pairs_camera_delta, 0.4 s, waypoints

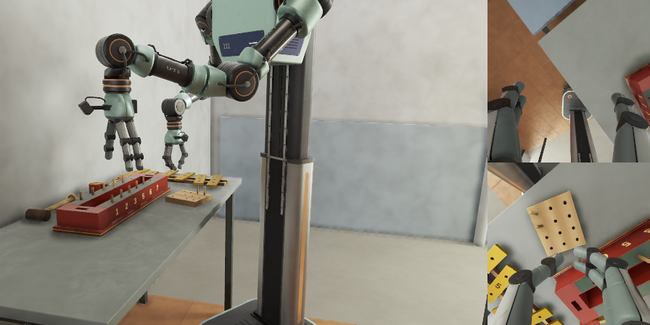R -271 13 1502, 2 99 16, -69 13 -71, 14, tips 0 -16 146, 12 15 146, -12 15 146. L -280 -9 847, -2 98 20, -64 -17 75, 126, tips 0 75 145, 12 -74 147, -12 -74 147. Base. Camera 1222, 2 -98 -20

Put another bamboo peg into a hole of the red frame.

R: position x=+70 y=+22 z=+29 rotation rx=-2.8 ry=-3.9 rz=+2.7 grip=+1 thumb thumb_x=+0 thumb_y=+0 thumb_z=+0 index index_x=+0 index_y=+0 index_z=+0 middle middle_x=+0 middle_y=-1 middle_z=+0 | L: position x=+0 y=+0 z=+0 | base forward=+0 left=+0 turn_left=+0.0
